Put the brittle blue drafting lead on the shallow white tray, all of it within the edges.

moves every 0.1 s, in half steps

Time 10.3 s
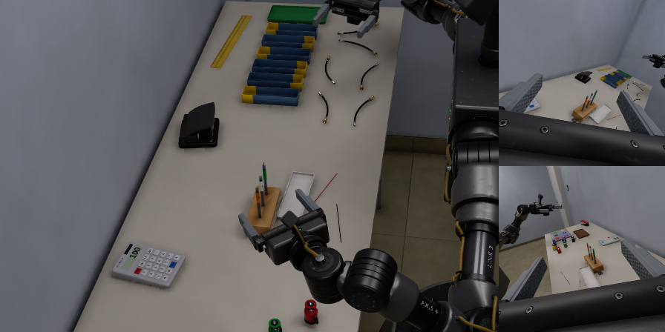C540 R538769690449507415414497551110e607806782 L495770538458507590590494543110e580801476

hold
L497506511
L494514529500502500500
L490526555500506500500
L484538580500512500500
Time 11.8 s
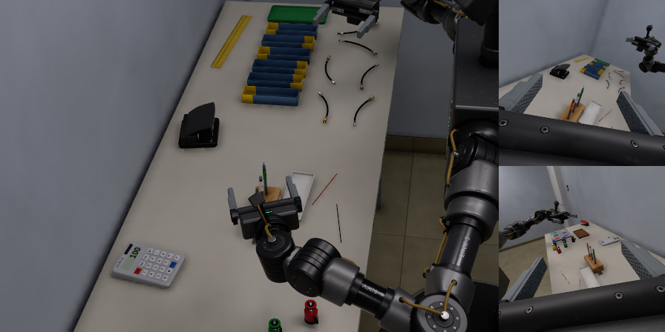C540 R538769689449507415414497551110e607806782 L489785569484506599599496516110e564795480

L496518537500516500460
L492526557498524501460
L488536577499534502460
L486540586499540502460
L488540585501542502460
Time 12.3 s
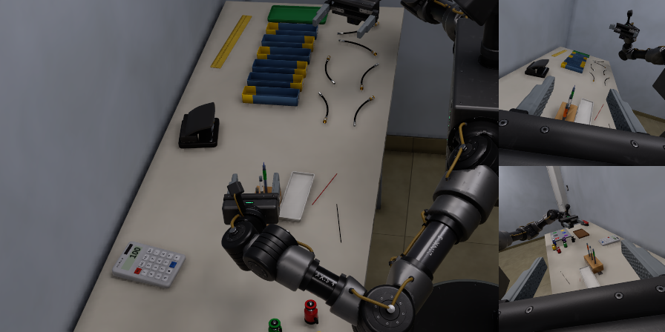C540 R538769690448507415414497552110e607806782 L487792585509506599600497491077e544802494

L492536578501540502460
L493536573499540502461
L494536571499540502500
L495534568499540502500
L497532559499536502500
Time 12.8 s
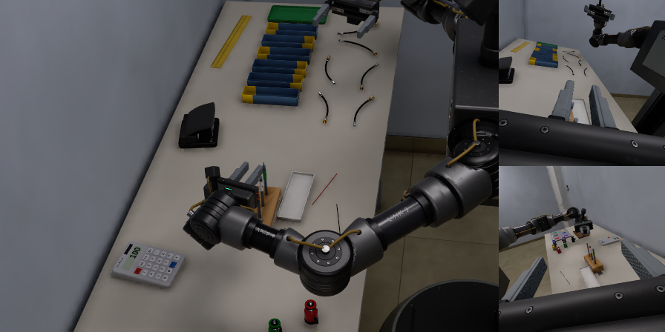C540 R538769690448507415414497551110e607806782 L485802604544506589590499456024e519791518

L497528551499534502500e443420603
L500530548499534502500e457440601
L503532545497536503500e463462599
L506534540496530501500e476490580
L510532534498522501500
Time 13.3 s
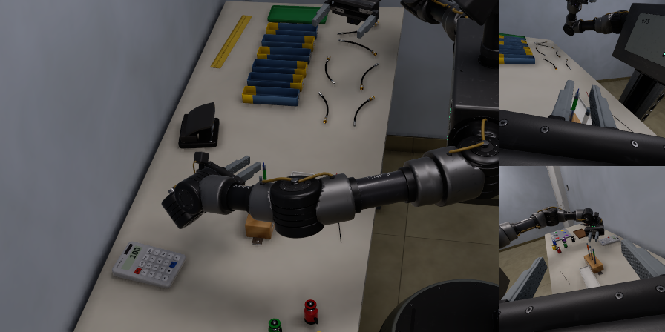C540 R538769690449507415414498551110e607806782 L485810617571509570571500429024e508778544

L508524520500510500500
L504510507
L502502499500500500500
hold
L501500502500500500497
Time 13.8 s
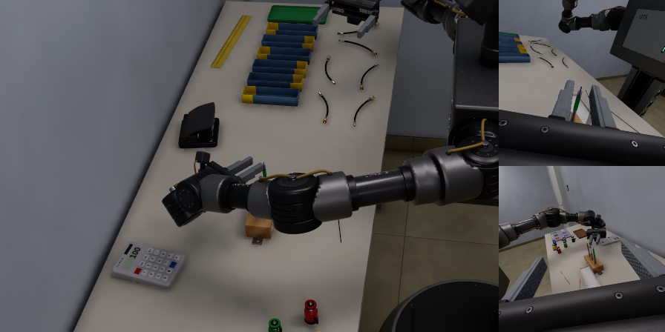C540 R538769690449507415414497551110e607806782 L486812619573509568568500427024e507779548

L506504505
L513508509
L516508512500500500497
L517506514
L517504514500500500497
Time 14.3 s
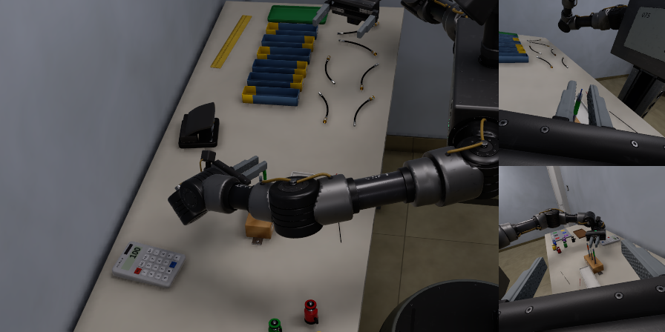C540 R538769690449507415414497551110e607806782 L489813621573508568568500427018e507781546

L514504512
L509502508500500500497
hold
L500500500500500500497
hold
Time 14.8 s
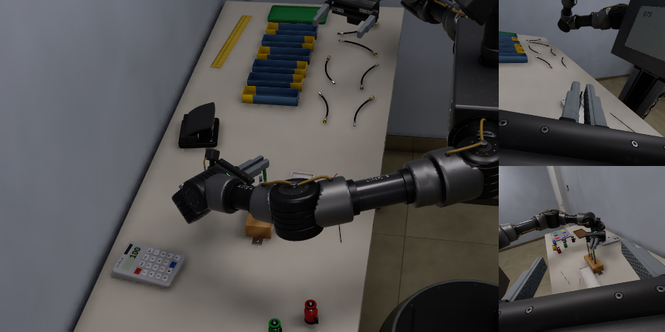C540 R538769690449507415414497551110e607806782 L491814623573509568568500427008e508781546

L500498500500500500497
hold
L502500499500500500497
hold
hold
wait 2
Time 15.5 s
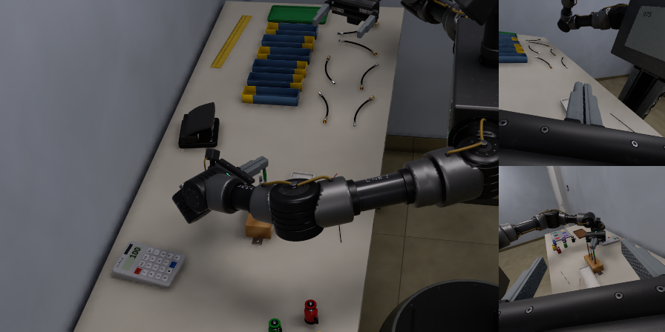C540 R538769690449507415414497551110e607806782 L491814623573509568568500427001e508781545

L500480500
L500458500
L500436500
L500424500
L499416498e504460493
